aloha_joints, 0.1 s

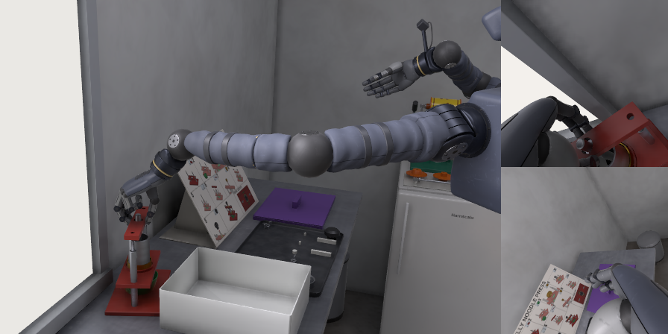R joints 95 12 -64 122 47 -99 162, 458 109 503, 38 84 -38, 81 -50 -30, 96, tips 15 -12 123, 21 106 124, 4 106 125, -13 107 122, -28 104 102. L joints 38 85 -42 56 64 -54 42, 427 816 202, 1 2 -100, -44 -90 -2, 28, tips 15 -26 124, 24 -69 125, 6 -69 125, -10 -42 56, -22 -42 51. Torso joints 849. Base. Camera -732 1150 711, 84 -46 -30, -47 -88 4
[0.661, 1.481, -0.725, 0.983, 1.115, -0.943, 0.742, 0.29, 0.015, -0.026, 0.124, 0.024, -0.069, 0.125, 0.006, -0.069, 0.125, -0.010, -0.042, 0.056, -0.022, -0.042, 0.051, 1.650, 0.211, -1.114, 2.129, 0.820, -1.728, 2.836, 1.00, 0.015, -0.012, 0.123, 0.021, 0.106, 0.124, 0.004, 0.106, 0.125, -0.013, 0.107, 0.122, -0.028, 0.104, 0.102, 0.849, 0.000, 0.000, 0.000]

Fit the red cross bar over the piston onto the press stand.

[0.654, 1.483, -0.727, 0.985, 1.119, -0.937, 0.744, 0.13, 0.019, -0.059, 0.110, 0.022, -0.051, 0.120, 0.005, -0.051, 0.118, -0.010, -0.042, 0.057, -0.021, -0.041, 0.051, 1.650, 0.212, -1.113, 2.130, 0.820, -1.729, 2.836, 1.00, 0.015, -0.012, 0.123, 0.021, 0.106, 0.124, 0.004, 0.106, 0.125, -0.013, 0.107, 0.122, -0.028, 0.104, 0.102, 0.849, 0.000, 0.000, 0.000]
